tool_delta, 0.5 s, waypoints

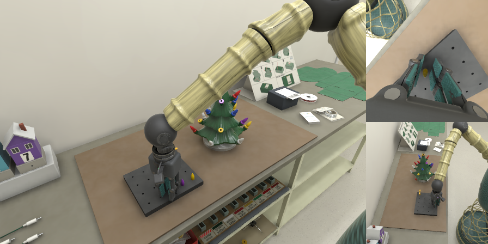R -74 555 466, 0 100 0, -90 0 44, 25. Base. Camera 1466, -3 54 84, 100 5 0

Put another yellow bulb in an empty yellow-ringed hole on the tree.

R500500504499500500475 B501500500
